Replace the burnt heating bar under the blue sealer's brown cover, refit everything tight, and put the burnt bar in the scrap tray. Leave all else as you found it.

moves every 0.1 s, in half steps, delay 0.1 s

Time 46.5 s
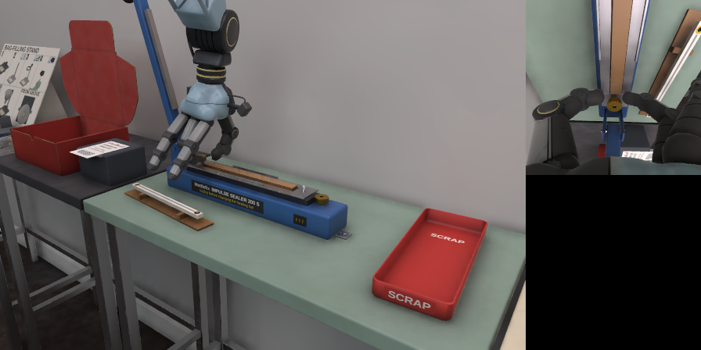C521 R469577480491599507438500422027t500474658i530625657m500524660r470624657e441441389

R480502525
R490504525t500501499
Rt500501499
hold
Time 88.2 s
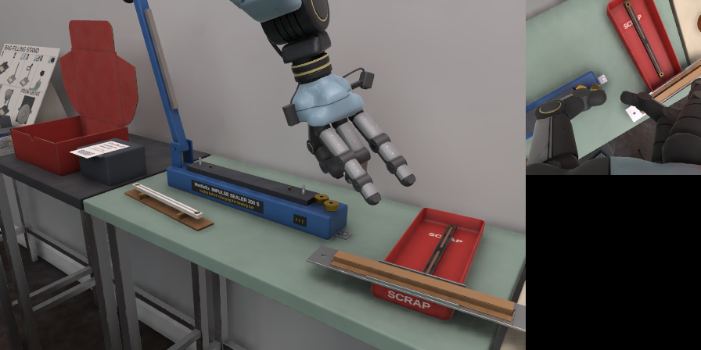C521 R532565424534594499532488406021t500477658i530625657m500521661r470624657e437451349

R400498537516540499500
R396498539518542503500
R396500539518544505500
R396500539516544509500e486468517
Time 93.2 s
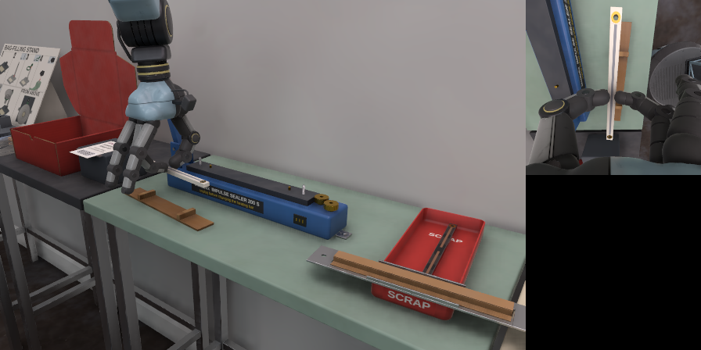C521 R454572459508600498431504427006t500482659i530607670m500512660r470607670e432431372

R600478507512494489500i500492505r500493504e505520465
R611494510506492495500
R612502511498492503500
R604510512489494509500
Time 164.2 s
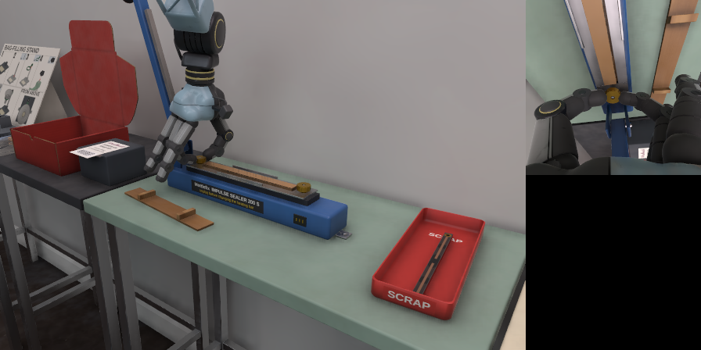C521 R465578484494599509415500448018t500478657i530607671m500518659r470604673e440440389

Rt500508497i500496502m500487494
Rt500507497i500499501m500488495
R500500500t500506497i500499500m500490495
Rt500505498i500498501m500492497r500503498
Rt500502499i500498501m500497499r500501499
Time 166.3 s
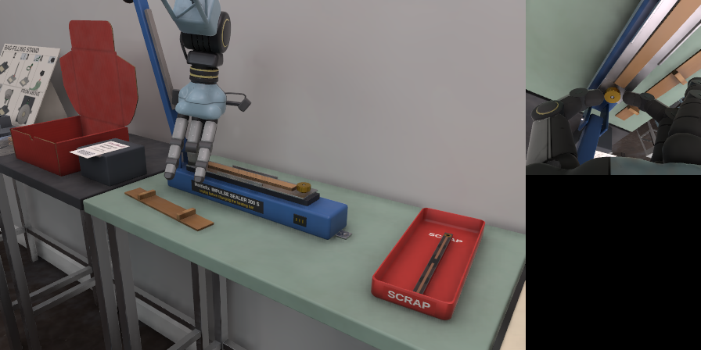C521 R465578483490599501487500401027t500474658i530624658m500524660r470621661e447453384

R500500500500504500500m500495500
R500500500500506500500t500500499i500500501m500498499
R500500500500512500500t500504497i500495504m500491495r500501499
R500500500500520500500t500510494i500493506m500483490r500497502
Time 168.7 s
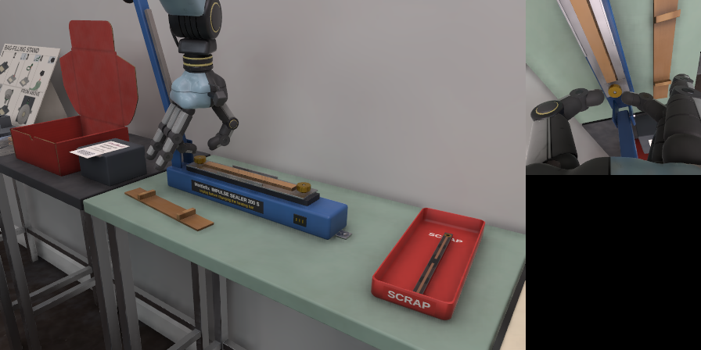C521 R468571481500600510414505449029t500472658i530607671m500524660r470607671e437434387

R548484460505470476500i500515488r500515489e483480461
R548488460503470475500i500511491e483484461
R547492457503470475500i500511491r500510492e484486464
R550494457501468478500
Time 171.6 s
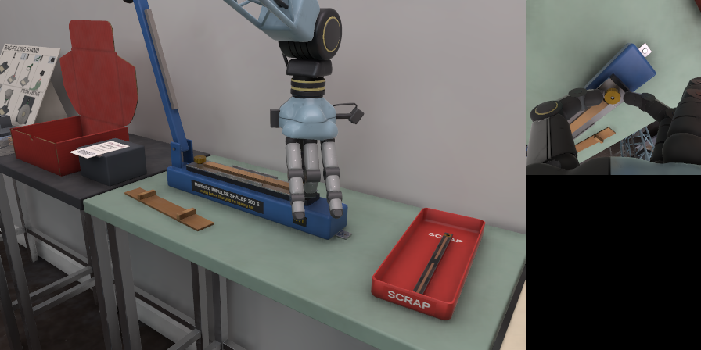C521 R519578441500600500508500400030t500472657i530623659m500525660r470620661e447462364

R497498500500506500500t500504500m500495500
R497500500500510500500t500498500m500499500
R500500500500520500500t500501499i500501499m500495498r500501499
R500500500500548500500t500507496i500498502m500487493r500498502e496476519
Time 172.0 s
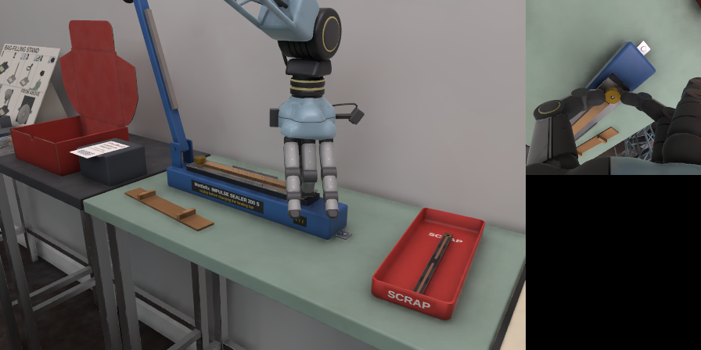C521 R519578441500600500498500400023t500475658i530622659m500521660r470623659e447461364

R497500500500574500500t500514493i500495504m500478488r500494505
R496498502498588499500t500514493i500492506m500479488r500491507
R499498502498592499500t500514494i500492506m500478489r500491507
R499498502500592500500i500495504r500494504
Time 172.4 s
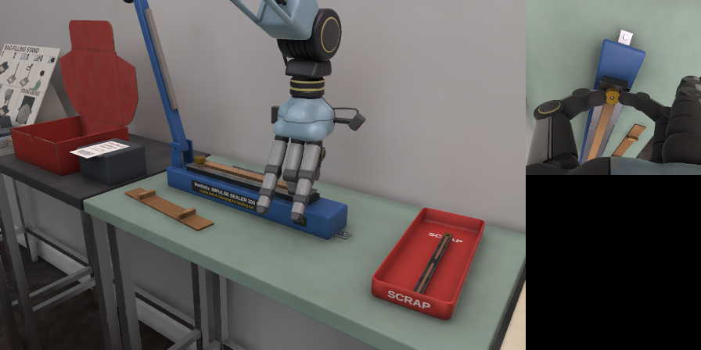C521 R519578441500600500450500414018t500477656i530613667m500518658r470613666e446456368

R499498502500590500500t500513494i500498501m500479489r500497502
R499500502500590500500t500511494m500481489
R499500502498590499500t500509495i500499500m500484491r500501499
R499500502500568500500t500508496i500495503m500486493
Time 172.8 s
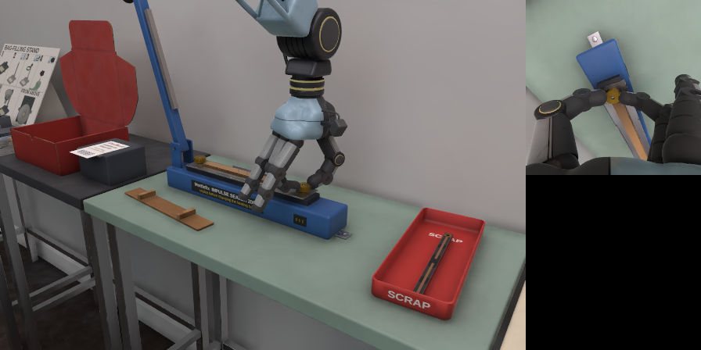C521 R519578441500600500404500471017t500478657i530608670m500518659r470606672e444449376

R499500502500532500500t500507497i500494504m500488494
R499500502500508500500t500506497i500493504
Ri500497502m500489495
Ri500499500m500490495
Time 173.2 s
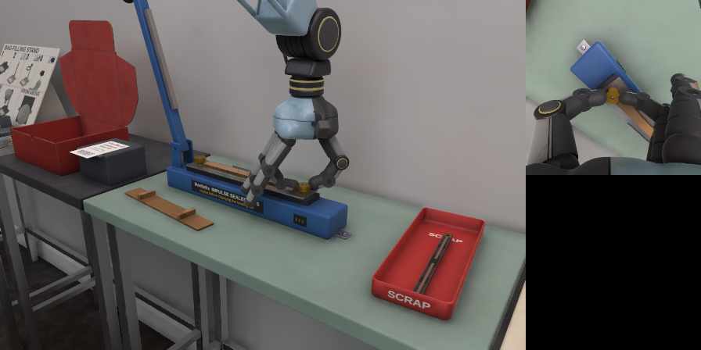C521 R519578441500600500401500485018t500477657i530602674m500518659r470603673e444448377

Rt500503499i500501499m500495498r500502499
R499500502500496500500t500501500i500501499m500499500r500501500
R499500502500494500500t500499500m500501500
R499500502500494500500i500501500
R500502500500472500500t500499499r500499500
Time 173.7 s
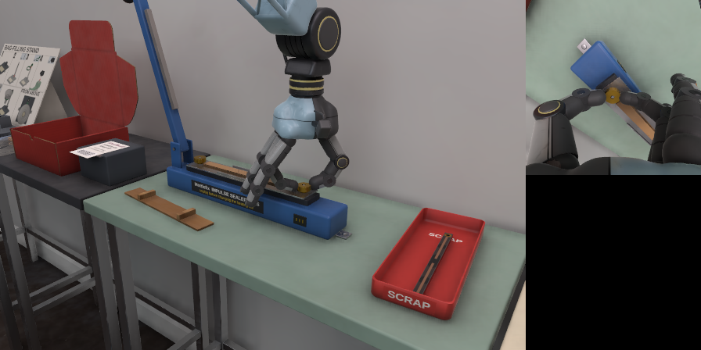C521 R519578441500600500402500483021t500476658i530602673m500520660r470603673e444448377

R500500500500438500500t500498500i500503499m500502500r500502499
R500500497500416500500t500496500m500505500r500503498
R501500498500410500500t500496500
R501500498500410500500
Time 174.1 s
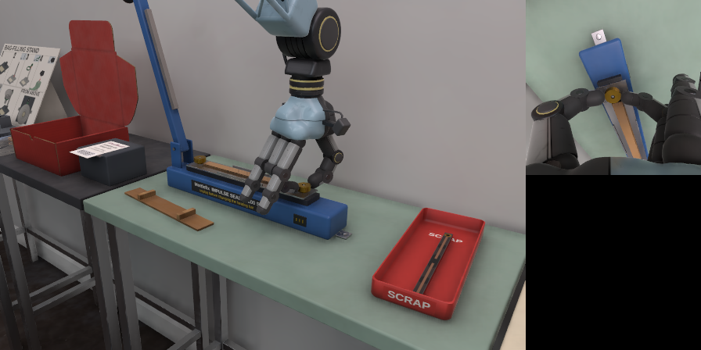C521 R519578441500600500424500435028t500473657i530606672m500524660r470603673e445453372

R501500498500408500500t500499500i500509494r500508495
R500500500500408500500t500501501r500516489
R500500500500412500500i500508494r500514491
R500500500500414500500i500512490r500514489
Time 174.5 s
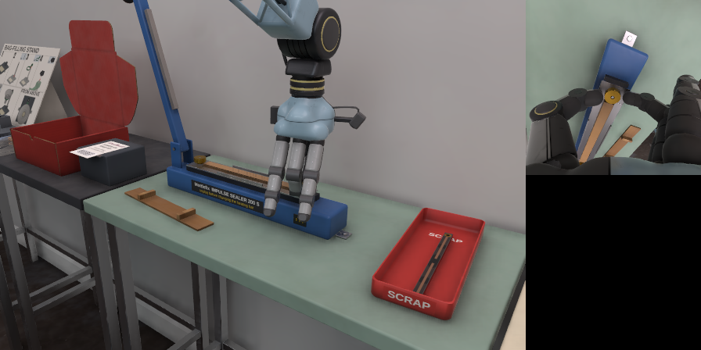C521 R519578441500600500481500402030t500472658i530612668m500525660r470613667e446459366

R501500498500438500500i500511491r500509492
R500500500500472500500i500511491r500509492
hold
R499500502
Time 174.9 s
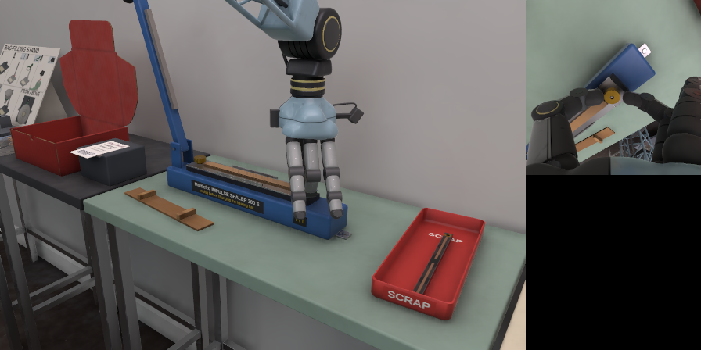C521 R519578441500600500509500400029t500473658i530621661m500525660r470622659e447461364

Ri500503497
R500500500500502500500t500504500m500496500
R500500500500504500500t500505500m500495500
R500500500500506500500
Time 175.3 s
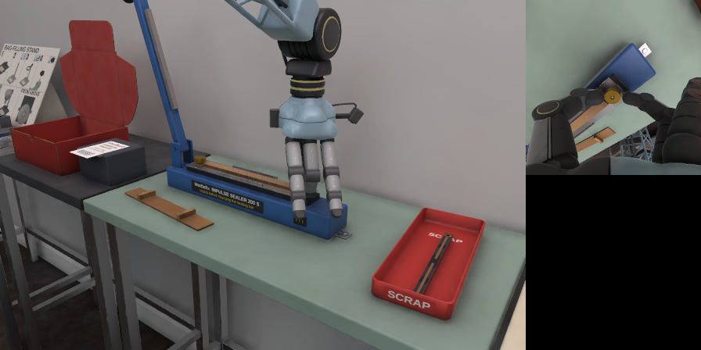C521 R519578441500600500508500400026t500474658i530622660m500524660r470624657e447461364

R500500500500506500500t500499500m500499500
R500500500500508500500t500503498i500501499m500494497r500497503
R498500499500514500500t500509495i500498501m500485492r500494505
R498500499500540500500t500514492i500495504m500478487r500493506e495476518
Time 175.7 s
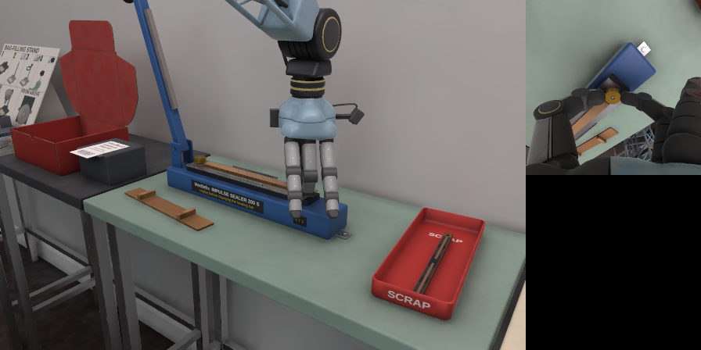C521 R519578441500600500501500400020t500476657i530619662m500519659r470622659e446460365

R497498500500568500500i500493505r500492506
R499496502500586500500t500515493i500495504m500479489r500492506
R499496502500592500500i500497502r500492506
R499496502498592499500i500499501r500492505
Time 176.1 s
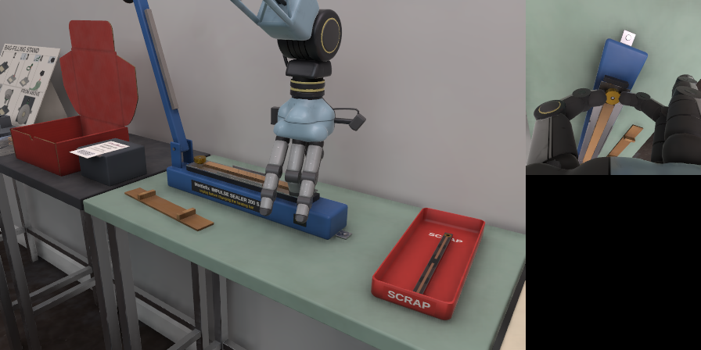C521 R519578441500600500454500411018t500478657i530609669m500519659r470614666e446456369

R497496500498590499500t500513494m500480489r500492505
R497498500500590500500t500511495i500498501m500483491r500492505
R497498500500592500500t500510495m500484492r500492505
R497498500500578500500t500508496m500486493r500492505
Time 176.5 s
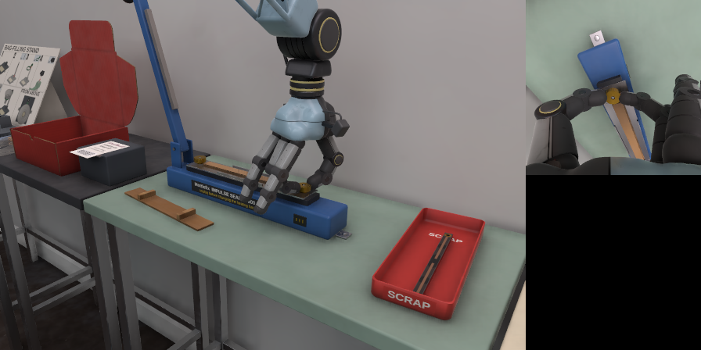C521 R519578441500600500409500458018t500478657i530608670m500519659r470604672e444450375

R497498500500542500500i500496502m500487494r500494503
R497498500500514500500i500495503m500488494r500497501
Rt500508496i500495503
Ri500496502r500498501
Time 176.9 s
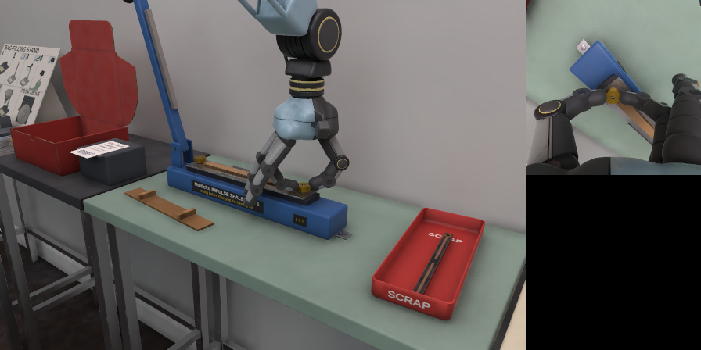C521 R519578441500600500401500486019t500477658i530602673m500519659r470597675e443447378

R500498500500498500500t500505498i500499500m500493497r500499501
R499500502500496500500t500501500i500502499m500499500r500500501
R499500502500494500500t500499500m500501500r500501500
R497500500500494500500
R500500500500482500500t500499499
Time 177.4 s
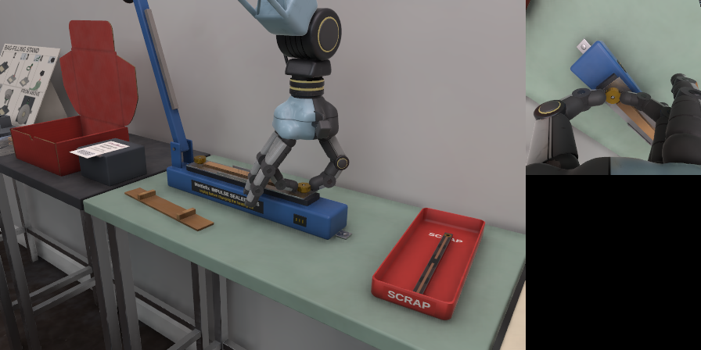C521 R519578441500600500402500483021t500476658i530604673m500520660r470597676e443448378

R500500500500452500500m500501500
R498500499500426500500t500496500m500504500
R500500497500416500500
R501500498500414500500
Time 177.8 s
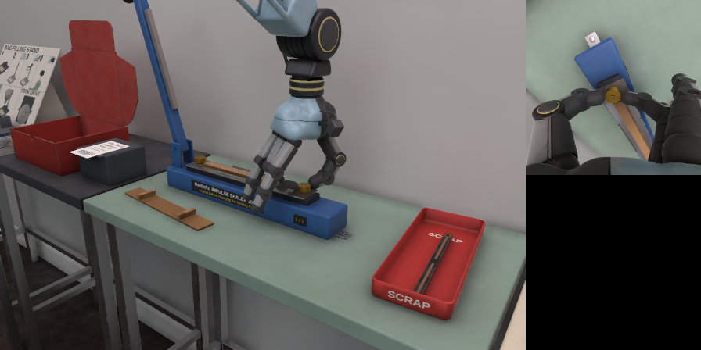C521 R519578441500600500415500447026t500474658i530604673m500523660r470597676e444451374

R501500498500414500500t500499500i500505497r500506496
R501500498500428500500i500512492r500516490
R500498500500460500500t500501500i500512492r500519488
Ri500510492r500516489
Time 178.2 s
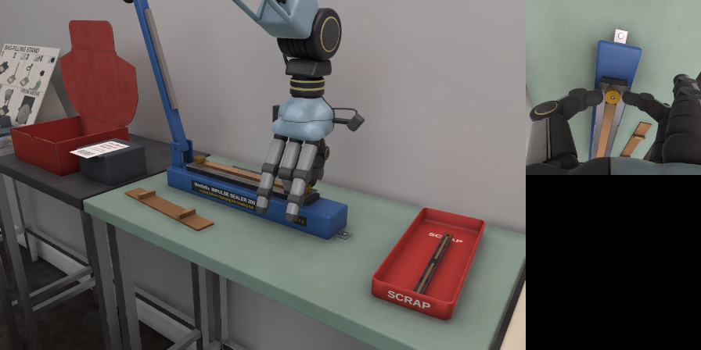C521 R519578441500600500456500410029t500472658i530611668m500524660r470607670e445455369

Ri500508493r500513490
Ri500508493
Rt500503500m500497500r500506495
R500500500500502500500t500505500m500495500r500503497
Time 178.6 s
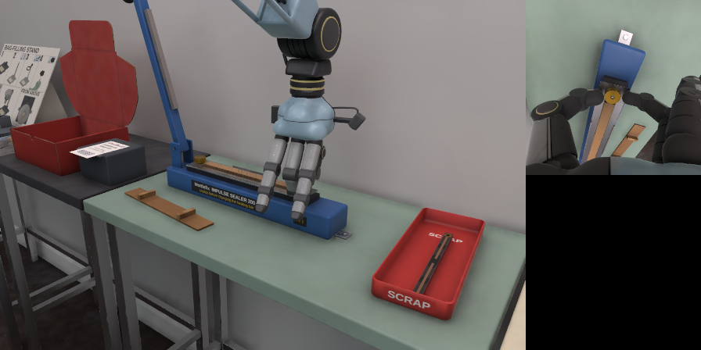C521 R519578441500600500458500409029t500473658i530616664m500524660r470622660e445455369

R500500500500504500500
R500500500500506500500t500504500m500496500
R498500499500508500500t500501499m500496498r500499501
R498500499500512500500t500506496i500499501m500487493r500494505
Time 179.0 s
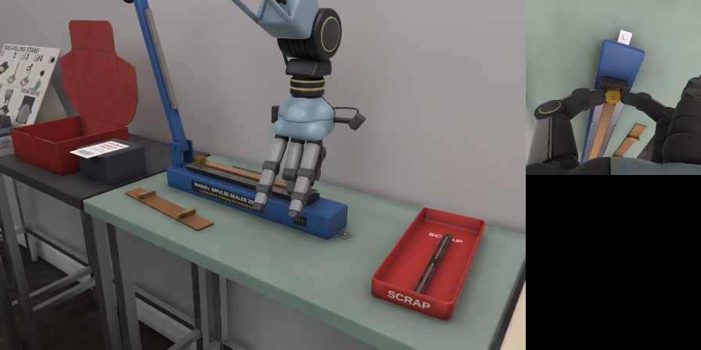C521 R519578441500600500455500411021t500476658i530622660m500520660r470624657e445455370

R500500500500526500500t500512493i500495504m500480488r500493506
R499500502500552500500t500513493i500492506m500479488r500492506
R499498502500572500500t500514493i500491507m500478488r500492506
R499498502500578500500t500514494i500492506m500479489r500492506
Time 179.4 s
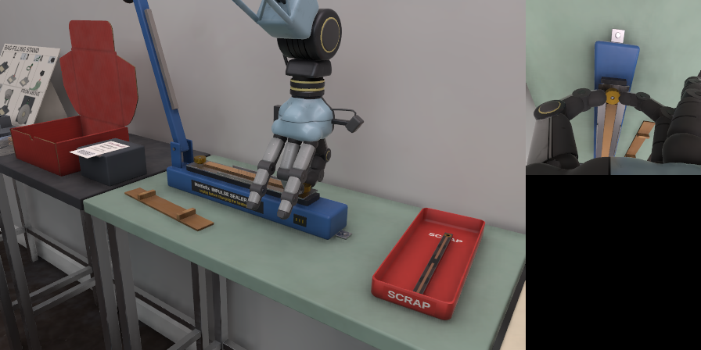C521 R519578441500600500438500422018t500477657i530617664m500518659r470618662e445454371

R499498502500580500500t500513495i500492505m500480490r500492505
R499498502500580500500t500511495m500482491r500492505
R499500502498568499500t500510496i500495503m500484492r500492505
R499500502498538499500t500508496i500493504m500486493r500492505
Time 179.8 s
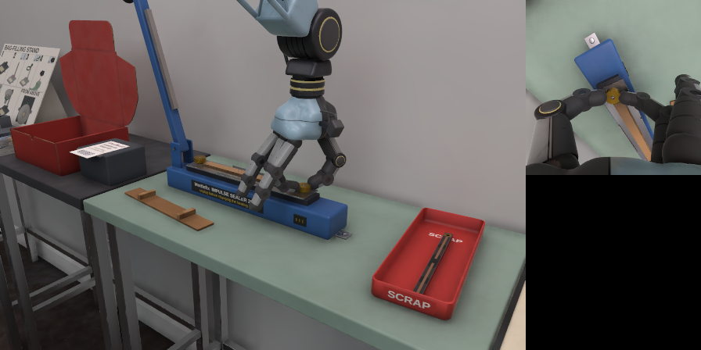C521 R519578441500600500403500474018t500478657i530607671m500519660r470607670e444448378

R499500502500514500500t500507497i500493504m500487494r500492505
Rm500488494r500492504
Rt500506497i500497501m500489495
Ri500498501
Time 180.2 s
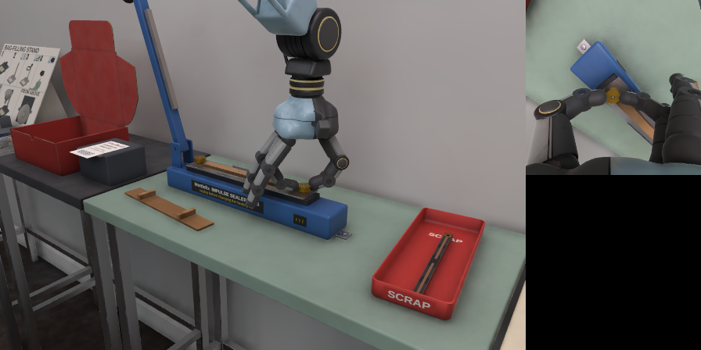C521 R519578441500600500401500485019t500477658i530600674m500519660r470599675e443448378

Rt500505498i500498501m500491496r500498501
R500500500500500500500t500502499i500501500m500496498r500501500
R500500500500498500500t500500501m500499500
R500500500500496500500t500499500m500501500
R498500499500494500500
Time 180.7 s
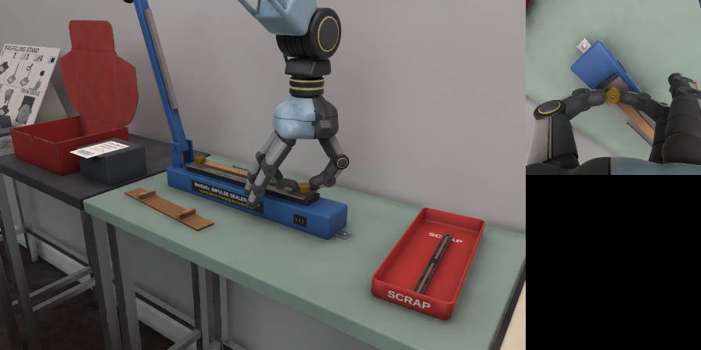C521 R519578442500600500401500483021t500476658i530600675m500520660r470597676e443448378

R498502499500470500500t500499499e502504497
R498502499500438500500t500498500m500502500
R501500498500418500500t500496500m500504500
R501500498500414500500t500495500
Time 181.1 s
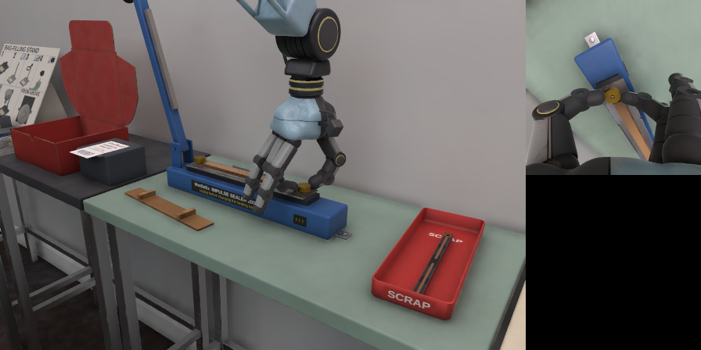C521 R519578441500600500411500454024t500474658i530600675m500521660r470597676e444449377

R500498500500414500500t500497500
R500500500500418500500t500499500i500510494r500511493
R501500498500444500500t500501500i500514491r500519488
R500500500500476500500t500502500i500514491r500520487
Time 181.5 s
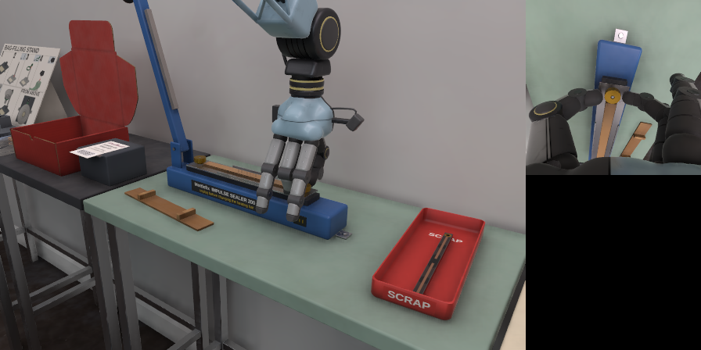C521 R519578441500600500453500412030t500471658i530604672m500525660r470602673e445454371

Ri500513490r500516488
Ri500512491r500510492
Ri500510492m500499500r500507494
R500500500500502500500t500504501m500495500
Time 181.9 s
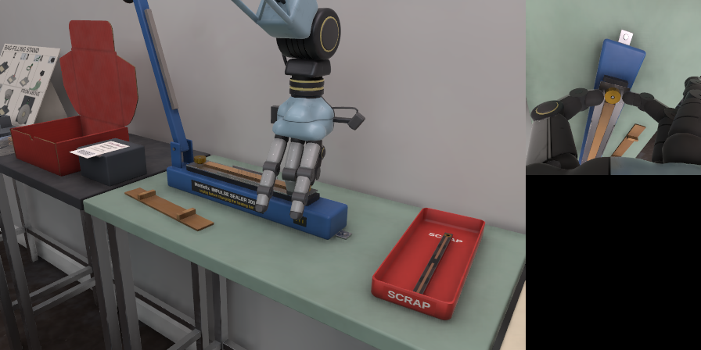C521 R519578441500600500457500409029t500473657i530621660m500525660r470621659e445455370

R500500500500504500500
R500500500500504500500t500505500m500495500
R500500500500506500500t500501500
R500500500500510500500t500503498i500498501m500493496r500498502
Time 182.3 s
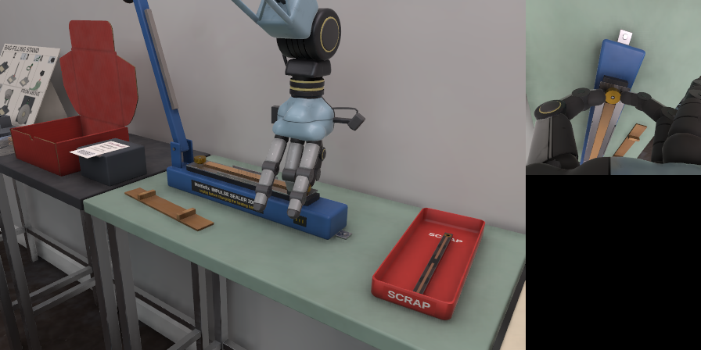C521 R519578441500600500455500411021t500476658i530625657m500520661r470624657e445455370

R498500499500516500500t500509495i500495504m500484491r500495504
R498500499500538500500t500514492i500493506m500477486r500493506
R499498502500562500500t500513493i500492506m500479488r500492506
R499498502500578500500i500492506r500492506
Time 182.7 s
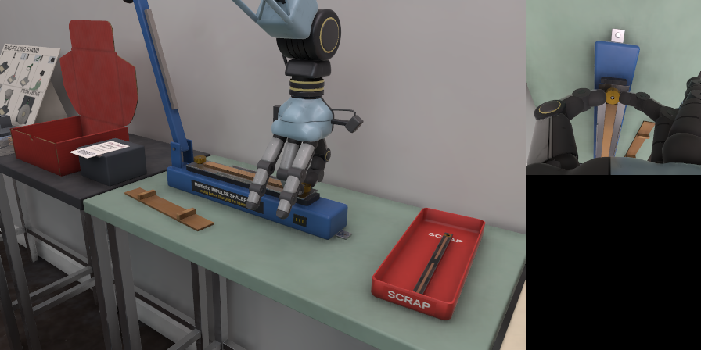C521 R519578441500600500438500421018t500477657i530620661m500518659r470619661e445454371

R499498502500580500500t500512494i500492506m500480490r500492506
R499498502500582500500t500511495i500492505m500481491r500492505
R501498498500580500500i500492505m500482491r500492505
R502498494500554500500t500509496i500492505m500486493r500492505
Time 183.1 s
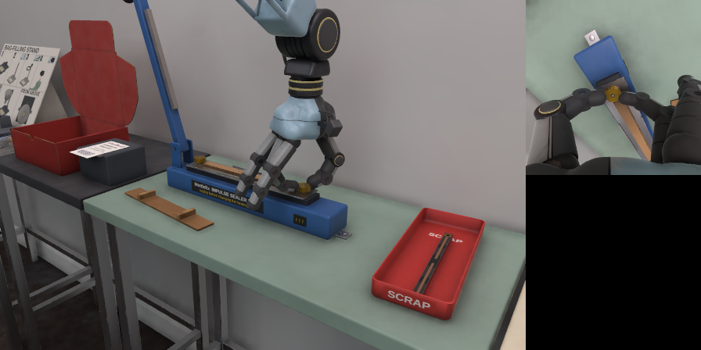C521 R519578442500600500403500475018t500477657i530608669m500518660r470608669e444448378

R501500496500524500500t500508497i500492505m500487494r500492505
Rt500506497i500492505m500489494r500492504
Ri500494503m500490495r500492504
Rt500504498i500497501m500492496
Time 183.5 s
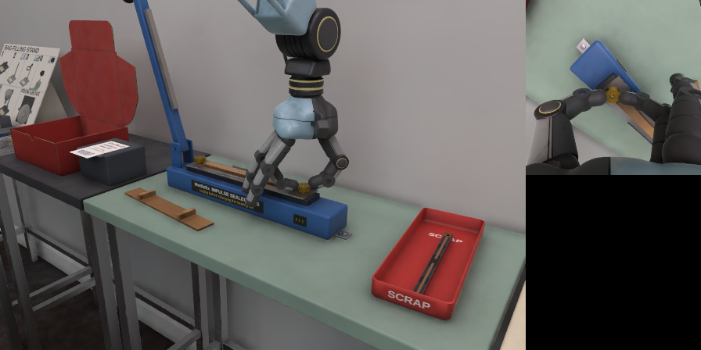C521 R519578442500600500401500485018t500477657i530600674m500518660r470600674e443447379

R500500497t500502499i500501499m500496498r500501500
R500498497t500500501i500504498m500499500r500505498
Rt500499500m500501500
R500496500
R500480500t500499499
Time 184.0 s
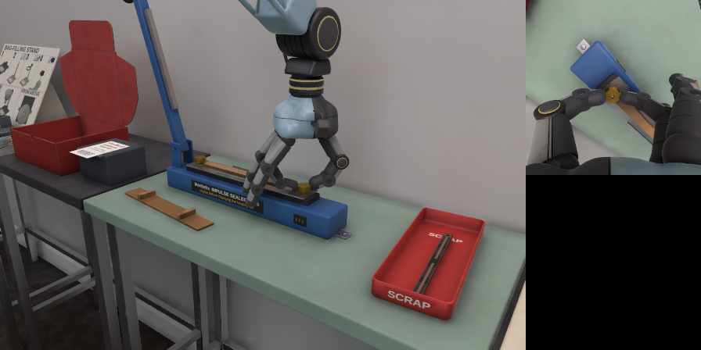C521 R519578441500600500401500485021t500476658i530601673m500520661r470601674e443447379

R500458500t500498499m500502499
R493436500500494497500t500494500i500505497m500507500r500506497
R484430498500486493500t500491501i500514491m500510500r500514491
R475432497498478489500t500489501i500516489m500512500r500515490
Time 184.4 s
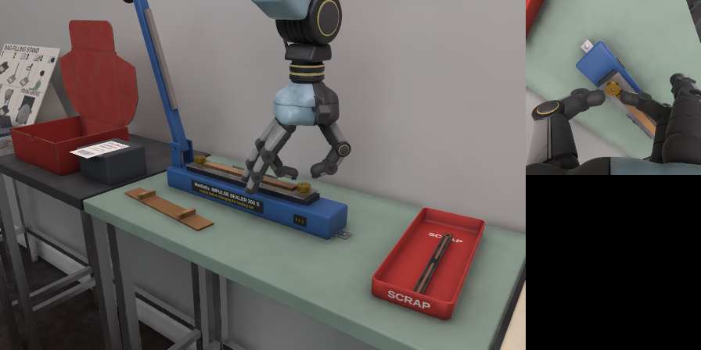C521 R518568441502600500402502482028t500473657i530604672m500524660r470605672e439439377

R470440498499474487500t500488506i500516489m500512503r500513491
R467450499499472484500t500488511i500511492m500512509r500511491
R466456496500472483500t500488515i500507494m500511513
R465458497500470483500t500490513m500508512r500505496
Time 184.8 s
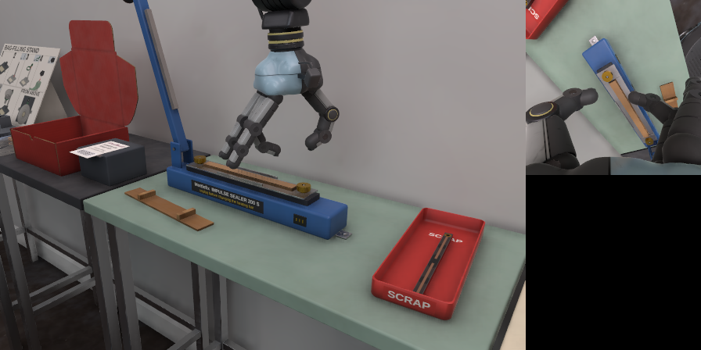C521 R512556441512599501407512464057t500459665i530623659m500539666r470621660e429426373

R467458499500470486500t500495507i500502498m500505508
R467458499500470486500i500505496
R468460497500472486500
R471462496500474486500i500503497
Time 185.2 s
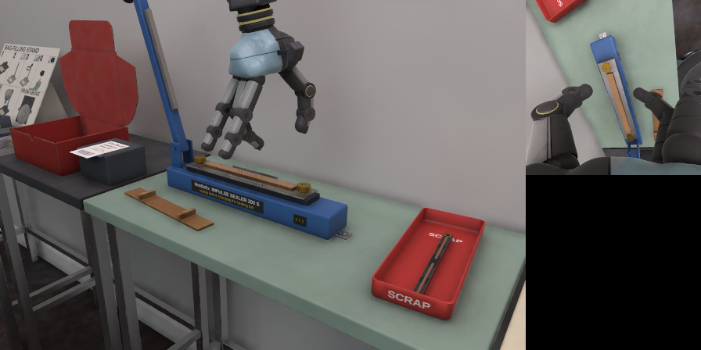C521 R505547440524597505419522445072t500451675i530623659m500546676r470624657e418415369

R475468497499478487500
R484480498500484493500
R493492500
hold
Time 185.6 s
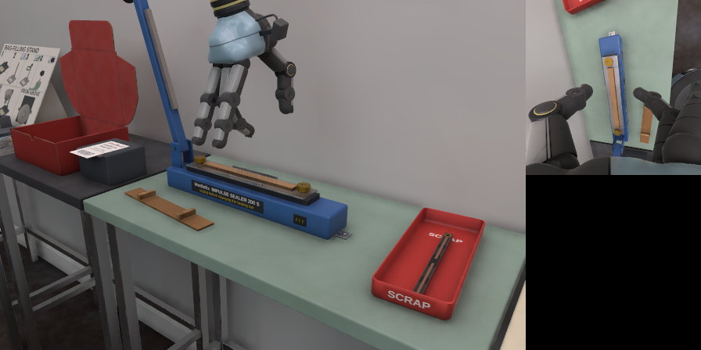C521 R501542440530595508430528435071t500452675i530624657m500546677r470624657e412410368

hold
hold
hold
hold
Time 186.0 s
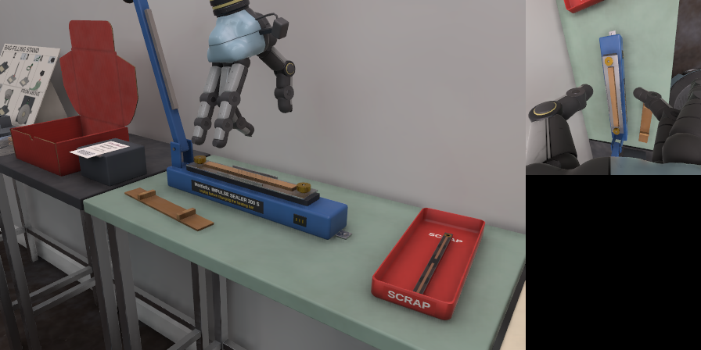C521 R501542440530595508430528434070t500452674i530625657m500546677r470624657e412411367

hold
hold
hold
hold
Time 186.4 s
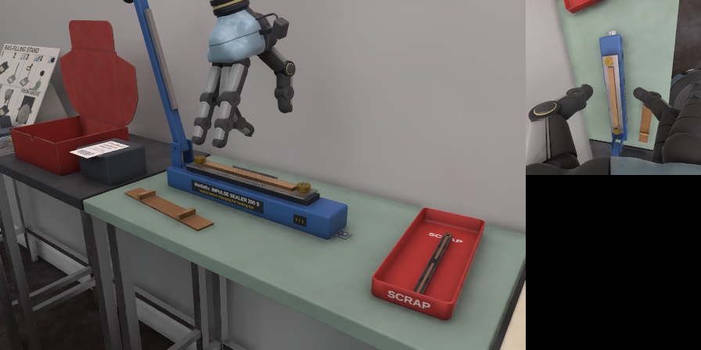C521 R501542440530595508430528435070t500452674i530625657m500546677r470624657e412411367

hold
hold
hold
hold
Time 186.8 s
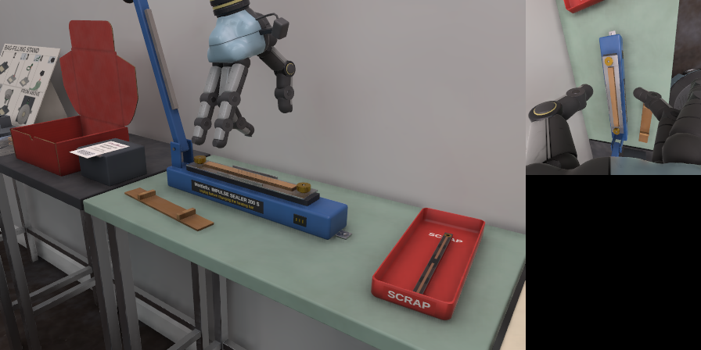C521 R501542440530595508430528435070t500452674i530625657m500546677r470624657e412411367

done
